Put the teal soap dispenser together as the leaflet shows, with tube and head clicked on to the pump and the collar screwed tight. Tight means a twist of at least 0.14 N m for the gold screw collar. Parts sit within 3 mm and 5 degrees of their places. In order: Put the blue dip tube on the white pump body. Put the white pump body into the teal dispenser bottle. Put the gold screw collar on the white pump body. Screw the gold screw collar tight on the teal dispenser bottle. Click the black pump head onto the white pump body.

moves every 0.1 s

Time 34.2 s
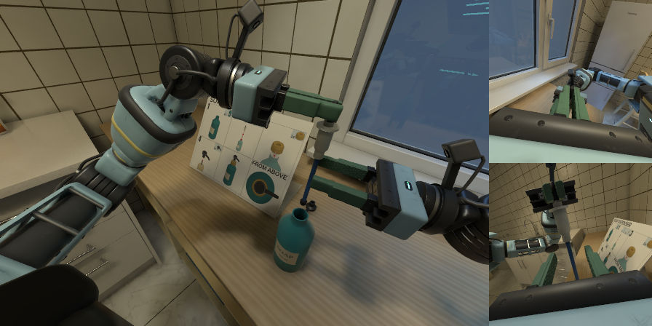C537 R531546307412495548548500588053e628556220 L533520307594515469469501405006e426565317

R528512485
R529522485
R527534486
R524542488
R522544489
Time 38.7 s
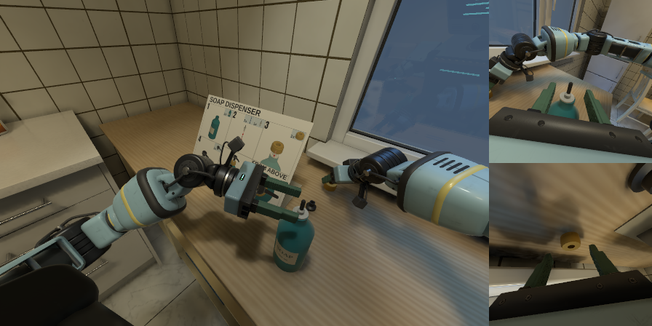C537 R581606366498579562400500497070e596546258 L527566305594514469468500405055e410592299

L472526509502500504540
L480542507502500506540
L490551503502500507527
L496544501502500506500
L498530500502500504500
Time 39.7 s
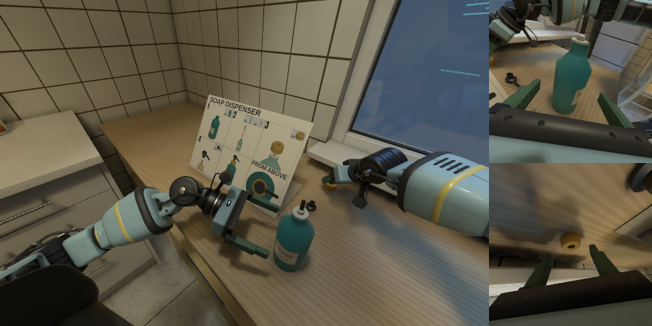C537 R581606366498579562400500497070e597546258 L518591308592526469468500405110e400596291

R499505498 L510503497
R498510497500499499486 L519505494500500500485
R499514500 L526507493
R499515505499500500500 L528509492
R499513508 L524509492
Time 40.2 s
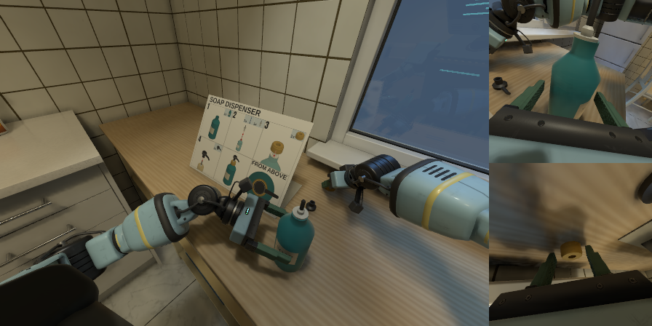C537 R580612366498579561400500496056e595549259 L530595304591526469468500405095e409599292

R499509507 L518507494
R500505504 L510504497
hold
R500500500
R499500500500500500460 L499499500500500500474
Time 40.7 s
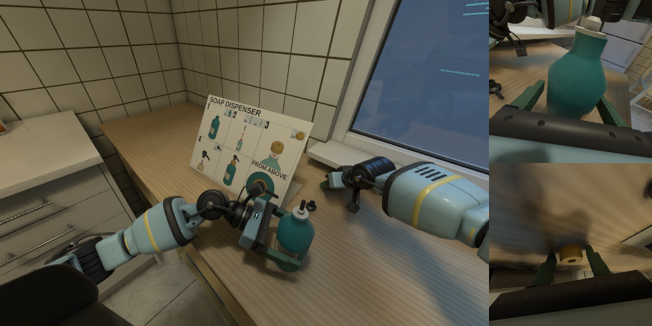C537 R580614368498579561400500496055e592552261 L533596303592526469468500405094e413601293

R500500500500500500460
R500500500500500500460 L500500500
R500500500500500500490
R500500500500500500490
R500500500500500500490 L500500500500500500492
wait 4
R500492499500499500500
R498482498499496498500
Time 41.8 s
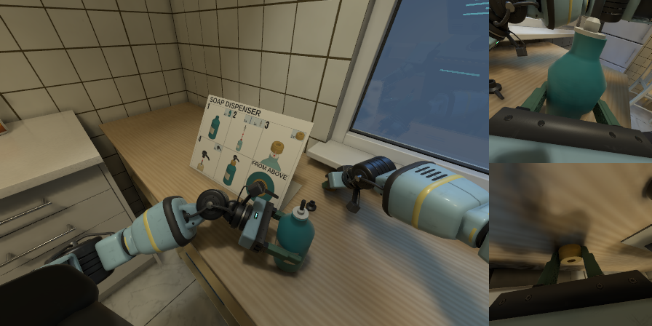C537 R580613368497579561400500495040e592551260 L533596303591526469468500405075e413601293

R494469492495488495500
R487461485491480493500
R482456479488471491500
R477456473487465490500
R474458469487462492500
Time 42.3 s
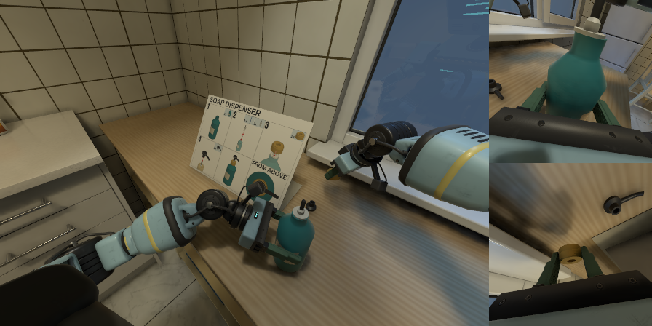C537 R574595361489588547409509460040e594539260 L533596303592526469468500405075e413601293

R472460466488460494500
R471462464489460496500
R470463462490460498500
R468465461491459501500
R468466460492459504500
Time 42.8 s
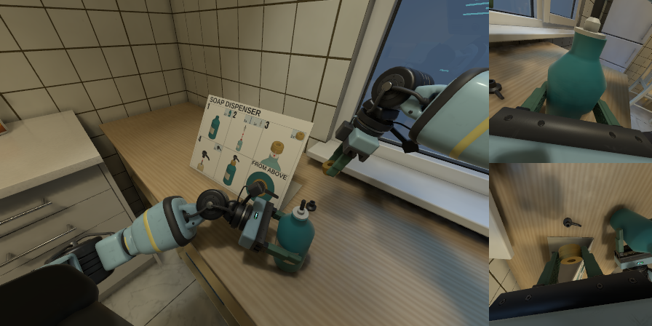C537 R557571339472596510468501405040e591529260 L533596303592526469468500405075e413601293

R467467459493459507500
R467469458493460509500
R466473457494460512500e491495503
R465477457495461514500e493498502
R466485458496464516500
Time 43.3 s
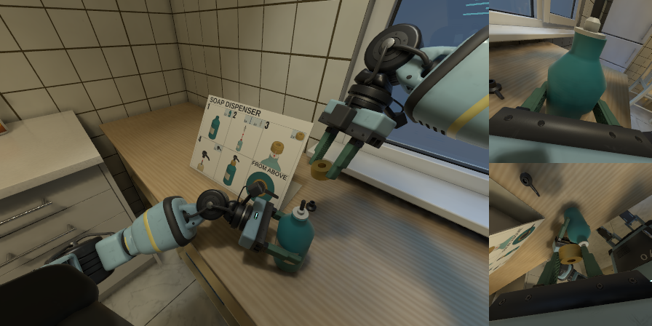C537 R541557319462590478535492407040e587525261 L533596303591526469468500405075e413601293

R469494461496468516500e498511503
R478502472497477513500e500507501
R487506484498486508500e500504500
R494505493499493504500e500505500
hold
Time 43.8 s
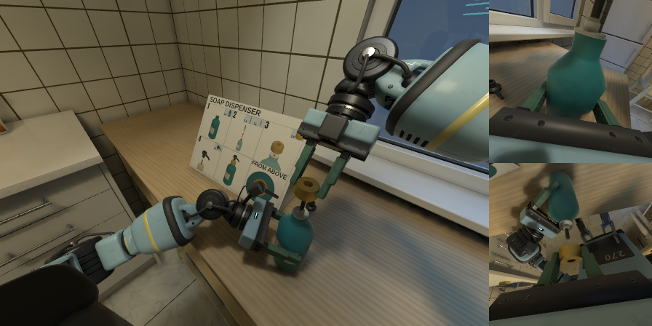C537 R528555304458579455573500432040e586529262 L533596303591526469468500405075e413601293

hold
hold
R501506501500500499500
R502512502
R502520502500500499500
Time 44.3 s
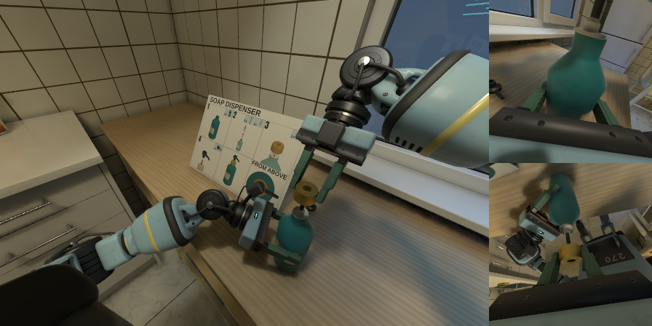C537 R529559304459579455573499432040e586530262 L533596303592526469468500405075e413601293

R502525502
R501524501
R500520500
R500515500
R500510500
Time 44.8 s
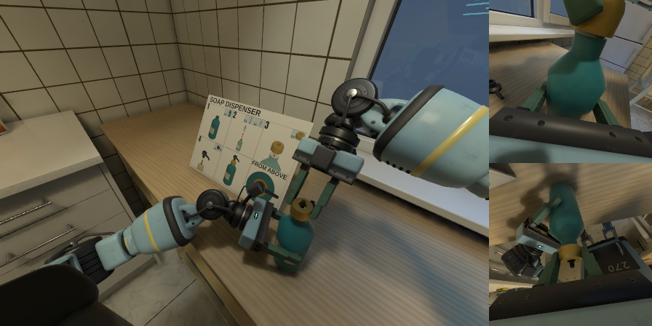C537 R529570305459580455573499432040e588536263 L533596303591526469468500405075e413601293

R500507500
R500506500
R500505500
hold
hold
R500500500500500500500
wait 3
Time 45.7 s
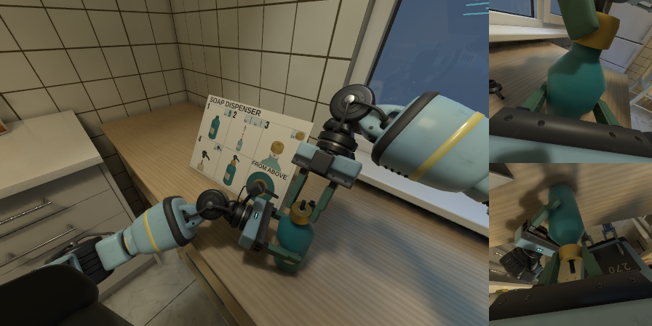C537 R529572304459579455573499432040e588538262 L533596303592526469468500405075e413601293

R500500500500500500516
hold
hold
hold
hold
R500501500507495499500
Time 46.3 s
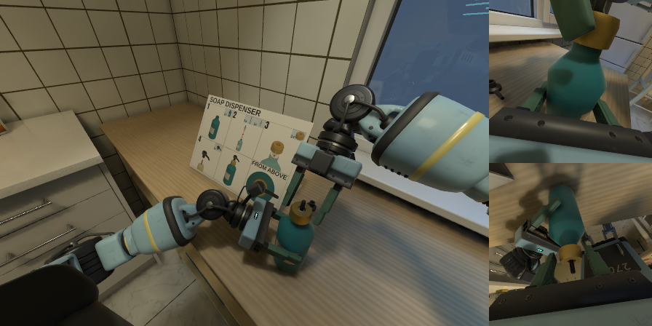C537 R529572304459579455573499432056e588538262 L533596303592526469468500405075e413601293

R499502501514489497500
R500501501521483495500
R500501500526476492500
R501501501528472490500
R500502501526471488500
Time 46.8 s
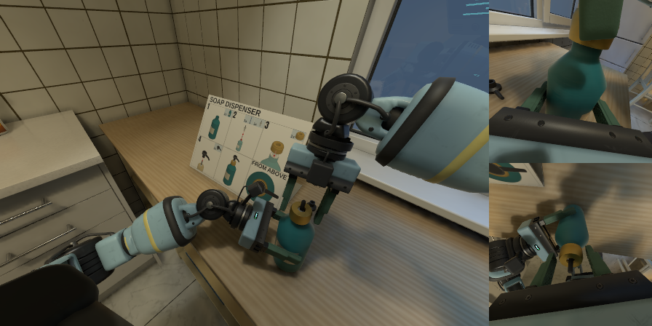C537 R529573305482596480594510466056e591532261 L533596303592526469468500405075e413601293

R500502501521475488500
R500501501515481490500
R501501501508489494500
hold
hold
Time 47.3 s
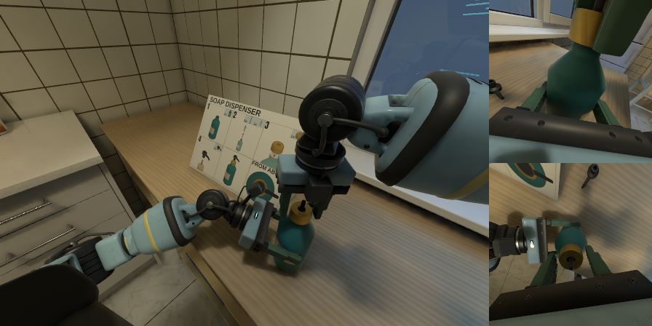C537 R529574305500600501600500498056e591527260 L533596303592526469468500405075e413601293

R500500500500500500460
R500500500500500500460
R500500499500501500460
R500500499500502500490
R500500499500502500490
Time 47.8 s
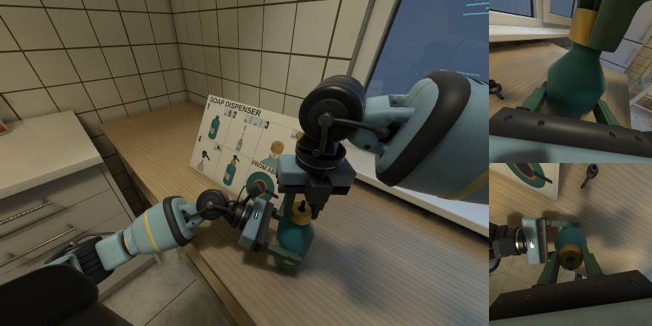C537 R529574305500600501600500496041e591527260 L533596303591526469468500405075e413601293

R500501500500514500490
R500502500499529500500
R500502500499537501500
R500502499500539501500
R500502499500539501500
